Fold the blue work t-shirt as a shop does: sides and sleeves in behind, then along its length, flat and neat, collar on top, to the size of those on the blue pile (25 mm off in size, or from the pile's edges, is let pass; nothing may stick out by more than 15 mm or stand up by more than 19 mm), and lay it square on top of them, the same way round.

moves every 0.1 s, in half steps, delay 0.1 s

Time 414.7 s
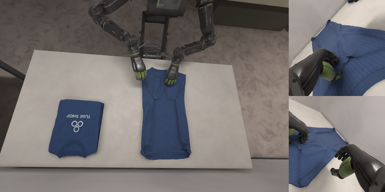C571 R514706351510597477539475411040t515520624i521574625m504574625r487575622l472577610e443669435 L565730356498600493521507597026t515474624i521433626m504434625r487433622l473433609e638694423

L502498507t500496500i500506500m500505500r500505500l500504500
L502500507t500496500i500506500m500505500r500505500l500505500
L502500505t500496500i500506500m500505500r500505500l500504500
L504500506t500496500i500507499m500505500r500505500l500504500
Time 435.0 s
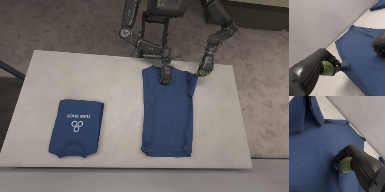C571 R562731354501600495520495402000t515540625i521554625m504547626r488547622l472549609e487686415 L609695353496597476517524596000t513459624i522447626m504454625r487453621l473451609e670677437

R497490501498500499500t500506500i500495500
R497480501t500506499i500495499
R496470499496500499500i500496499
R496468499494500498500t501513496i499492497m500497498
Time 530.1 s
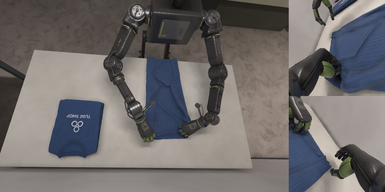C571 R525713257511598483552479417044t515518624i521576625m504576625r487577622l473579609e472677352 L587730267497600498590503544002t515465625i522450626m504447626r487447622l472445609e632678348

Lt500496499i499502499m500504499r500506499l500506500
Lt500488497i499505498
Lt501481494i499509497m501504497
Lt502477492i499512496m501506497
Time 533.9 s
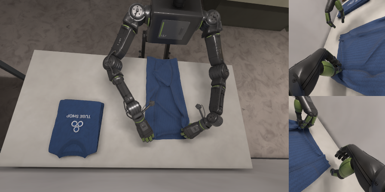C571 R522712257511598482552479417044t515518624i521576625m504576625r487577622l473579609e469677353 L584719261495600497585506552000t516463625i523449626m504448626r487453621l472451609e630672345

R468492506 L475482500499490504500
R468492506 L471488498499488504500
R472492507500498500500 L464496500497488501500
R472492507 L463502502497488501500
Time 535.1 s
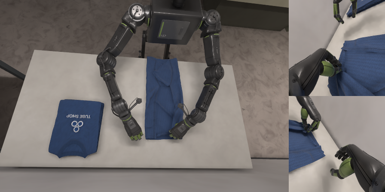C571 R507711260511598483555479419044t515518624i521576625m504576625r487577622l473579609e462676357 L564722260493599493571510569000t515463625i523449626m504448626r487453621l472451609e623675345

R499496502 L497506503
hold
hold
hold
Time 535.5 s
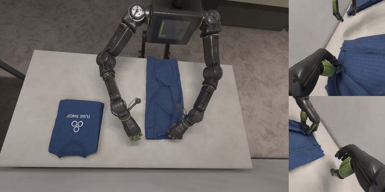C571 R506711260511598483555479419044t515518624i521576625m504576625r487577622l473579609e462676357 L563724260493599493571510570000t515463625i523449626m504448626r487453621l472451609e623676345

hold
hold
R503496503 L503496503
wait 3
L501498498499496502500
L498498493497494501500
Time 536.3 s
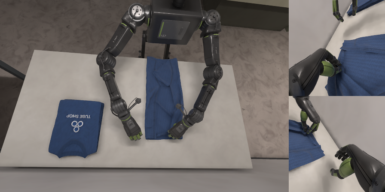C571 R506710260511598483555479419044t515518624i521576625m504576625r487577622l473579609e462676357 L564723260493599493570510570000t515463625i523449626m504448626r487453621l472451609e623676345

L494498492497492501500
L493498489497490503500
L491498488497490503500
L494500487497490503500
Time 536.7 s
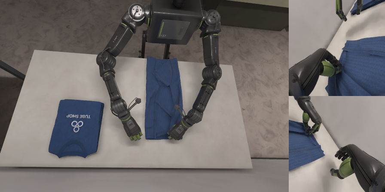C571 R506710260511598483555479419044t515518624i521576625m504576625r487577622l473579609e462676357 L562724257491599490565513575000t515463625i523449626m504448626r487453621l472451609e620676345

L495498490495492502500
L496498492497494501500
hold
hold
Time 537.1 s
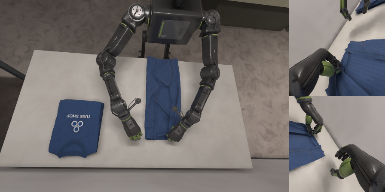C571 R506710260511598483555479419044t515518624i521576625m504576625r487577622l473579609e462676357 L561724254491599488561515578000t515463625i523449626m504448626r487453621l472451609e617675345

hold
hold
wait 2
L499506504
L494514504
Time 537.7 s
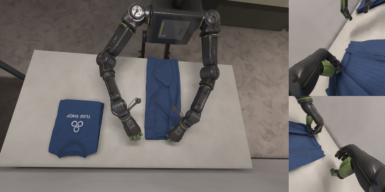C571 R506710260511598483555479419044t515518624i521576625m504576625r487577622l473579609e462676357 L560724254491599488561515578000t515463625i523449626m504448626r487453621l472451609e617675345

L492518506
L492516504
L497508503
hold
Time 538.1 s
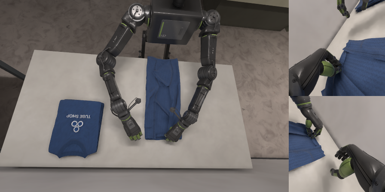C571 R506710260512598483555479419044t515518624i521576625m504576625r487577622l473579609e462676357 L559728254491599488561515578000t515463625i523449626m504448626r487453621l472451609e614677345

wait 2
Lt501484494i498507497m500503498r500495501l499496501
Lt500499498i499493500m499492499r500489501l498486501
Lt500512499i499483500m499481501r499479502l499478501
Lt500516499i499483500m500484500r500480500l501481499
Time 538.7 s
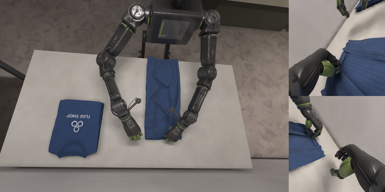C571 R506710260512598483555479419044t515518624i521576625m504576625r487577622l473579609e462676357 L559728254491599488561515578003t515462624i522446626m504443626r487446622l471442610e614677345

Lt500516500i499486499m500489499
Lt500507500l502495499
Li500497500
hold
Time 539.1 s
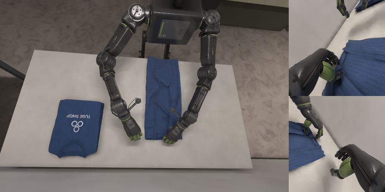C571 R506710260512598483555479419044t515518624i521576625m504576625r487577622l473579609e462676357 L559728254491599488561515578035t515478624i521429625m504429625r487429622l472427609e614677345

Lt500499500
R504498501
L501496503
hold
R503496503 L501494504
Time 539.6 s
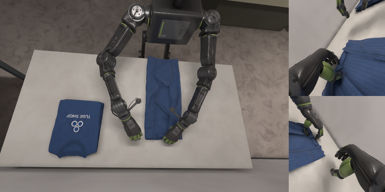C571 R507711260512598483555479419044t515518624i521576625m504576625r487577622l473579609e462676357 L558728254491599488561515578034t515478624i521428626m504428625r487429622l473426609e613677345

R505496504 L502492505
R508496503500502500500 L505486504497498501500
R511496504500506500500 L505478504497496501500
R518496504500508500500 L504470506499496502500
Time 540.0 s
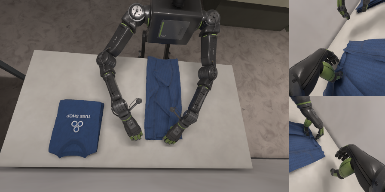C571 R508710260511598482553479418044t515518624i521576625m504576625r487577622l473579609e462676357 L559726254490599487560516578034t515478624i521428626m504428625r487429622l473426609e616676345

R521496505500508500500e503494497 L506460508499496502500e525484496
R525494507500508500500 L509460510497494501500
R523494506500510500500 L513464511497490501500
R530494506500512500500 L521468514497486501500
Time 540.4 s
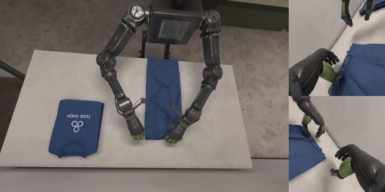C571 R512710260510598482547479414044t515518624i521576625m504576625r487577622l473579609e462676356 L560718255490598485556518581034t515478624i521428626m504428625r487428622l473426609e623674345

R532496507500512500500 L529470514497484501500
R534496506500510500500 L536472517499484502500
R536496506500510500500 L542476519499486502500
R535496508500510500500 L546478519497486501500
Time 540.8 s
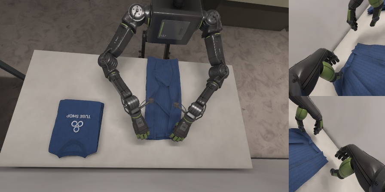C571 R520709261508598481539479410044t515518624i521576625m504576625r487577622l473579609e465676355 L569712259491598482544520587034t515478624i521428626m504428625r487428622l473426609e634673347

R533496508497510501500 L546480519497488501500
R532496507499508502500 L541482517500490500500
R527496507500506500500 L535486515500490500500
R516496503 L523492512
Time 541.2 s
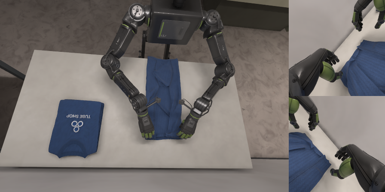C571 R526709262507598480534479408044t515518624i521576625m504576625r487577622l473579609e468677353 L577709262492598481537521590034t515478624i521428626m504428625r487428622l473426609e642673350

R505498504 L508496507500498500500
hold
hold
hold
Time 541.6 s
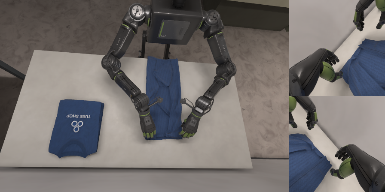C571 R527709262507598480534479408044t515518624i521576625m504576625r487577622l473579609e468677353 L578709262492598481537521591034t515478624i521428626m504428625r487428622l473426609e643673350

L501498503
L499500504t500491500i500505500m500509500r500506500l500509500
R497498501 L494506506503496499500t500490500m500510500l500510500
R493498502 L488512509504494499500t500496500i500506500m500505500r500506500l500505500
R489498502500498500500 L485514512504492499500t500497500i500506500m500503500r500505500l500503500e484500492
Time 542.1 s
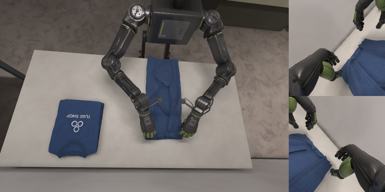C571 R526709262507598480534479408044t515518624i521576625m504576625r487577622l473579609e468677353 L577710263493598482535520592020t515470624i521433626m504437625r487434622l473435609e642674350

R488496504 L485518514505490498500t500501500i500501500m501500500
R486496504500498500500 L485520514505488498500t500495499i500502499m500502500
R486498504500496500500 L484524516507488498500t500499500i500502500m500501500
R484498503500496500500 L485524514508488496500t500493498i500506499m500502499
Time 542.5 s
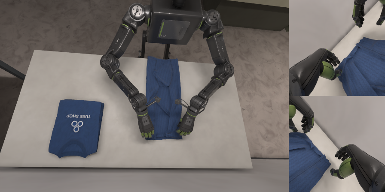C571 R523709262507598481535479409044t515518624i521576625m504576625r487577622l473579609e466677355 L574715265495599485528515595016t515468624i521436625m504438625r487438622l473436609e639675349

R482498504500496500500 L486526514508488496500t500500501i500501500m500501500
R480498503 L486528516507488498500t500498500i500501500m500501500
R482496504500496500500 L488530515507488498500t499503501i500499501m500500501
R482496504500496500500 L492530512509490499500
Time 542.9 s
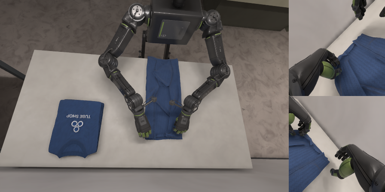C571 R519709263508598481538479410044t515518624i521576625m504576625r487577622l473579609e463677356 L570722268498600491519509598012t515466624i521439625m504439625r487438622l473436609e634678348

R483498505 L497526509506492500500
R490500505500498500500 L498524506503494499500t500501500
R494498504 L501522503
R497498503 L501518503
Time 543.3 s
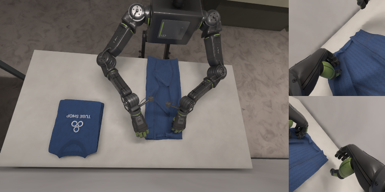C571 R516709263509598481540479411044t515518624i521576625m504576625r487577622l473579609e461677357 L569728270500600495514505599014t515468624i521439626m504439626r487438622l473436609e631680349

R497498503 L501512503
hold
R501496503 L501502503m500499500
hold
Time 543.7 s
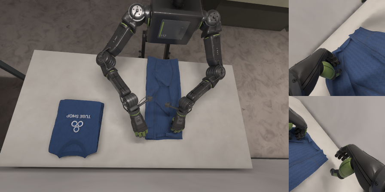C571 R515709264509598481540479411044t515518624i521576625m504576625r487577622l473579609e461677357 L570730270500600494514506599014t515468624i521439626m504439625r487438622l473436609e631681349

hold
L502500501t500509501i500491500m500490500r500492500l500492500
L501500498t501524500i500480499m500480499r500485500l499485501
L499500496t501540498i500468499m501463498r500470500l499473499
L499500496t502551493i500467499m501454496r500469501l499473495
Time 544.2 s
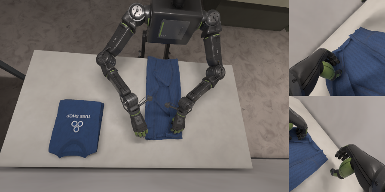C571 R515709263509598481540479411044t515518624i521576625m504576625r487577622l473579609e461677357 L569730269500600494514506599039t515479625i521425626m504426624r487427622l472424610e630681348

L501502496t502546489i500471497m501460493l501482495
Lt502530489i500481496m500482498r500487499l502491496
L501498498t500513493i500494499m499501503r500492498l500493496
L501496496t499504497i500502501m499510505l499494497
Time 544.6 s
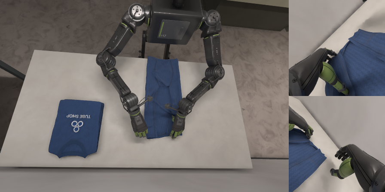C571 R515709263509598481540479411044t515518624i521576625m504576625r487577622l473579609e461677357 L569731268500600495514505599096t518527616i521390622m505383621r487398623l473401605e629681348

L499496496t498499500m499509503
L499498496t498487507
L499496496t499484508m500502501r500499500l500498499
L501496496t499486506
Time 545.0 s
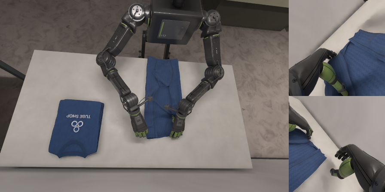C571 R515709263509598481540479411044t515518624i521576625m504576625r487577622l473579609e461677357 L569731266500600495514505599096t515523618i521394624m504393625r487394621l472396602e628680348

L501498496t500491503
L501498496t500494502
L502498494t500495502
L502500494t500495502
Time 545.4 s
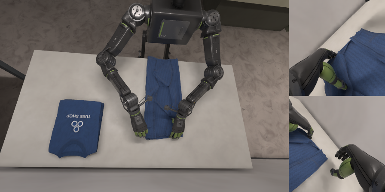C571 R515709264508598481540479411044t515518624i521576625m504576625r487577622l473579609e461677357 L569730265500600495514505599096t515513623i521394624m504393625r487393621l472395602e627680347

L499500496
L499498497
L501500496
L502500494
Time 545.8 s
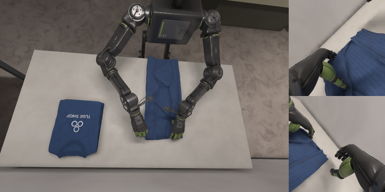C571 R515709264509598481540479411044t515518624i521576625m504576625r487577622l473579609e461677357 L569730264500600495514505599096t515512623i521394624m504393625r487393621l472395602e625680347

L501498496
L501498496
L500498494t500497501
L500498494
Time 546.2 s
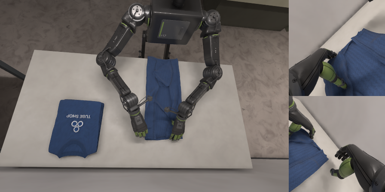C571 R515709263509598481540479411044t515518624i521576625m504576625r487577622l473579609e461677357 L569730262500600495514505599096t515512623i521394624m504393625r487393621l472395602e624679347

L499498496
L501498496
L501498496t500498501
L502498494
